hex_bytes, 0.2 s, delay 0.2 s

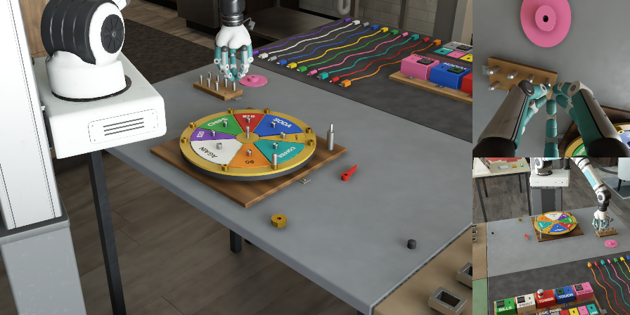R -21 657 1637, 0 100 -1, 7 -1 -100, 17, tips 0 -17 147, 16 -5 147, 9 13 146, -10 14 147, -16 -5 147. Base. Camera 725, -1 50 87, 100 2 0

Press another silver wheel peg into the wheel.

8087FF8A1800800800F1780083A8067CE80D8007E67DE80B8227D87FF84080D804800800800
